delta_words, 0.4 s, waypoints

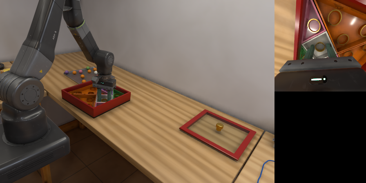R -129 513 920, 1 100 0, -96 1 29, 42. Base. Camera 538, 4 44 90, 100 -9 0

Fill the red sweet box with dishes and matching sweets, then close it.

R left 1 up 38 away 2 tipaway 0 B500500500
